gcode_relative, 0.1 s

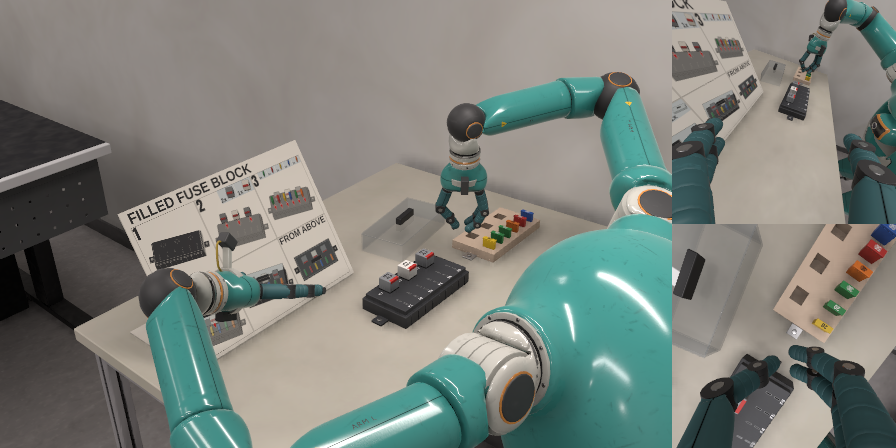R 464 -241 98, 9 -13 -99, -77 -64 1, 9, tips 0 -13 145, 12 13 146, -12 13 146. L 440 270 195, 18 -88 -44, -94 -29 19, 126, tips 0 75 145, 12 -74 147, -12 -74 147. Base. Camera -332 859 814, 64 -60 -47, -70 -72 -4

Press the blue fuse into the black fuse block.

T1 G91 G1 X-0.9 Y-18.0 Z-0.1 A0.1 B0.2 C4.3 S13.7
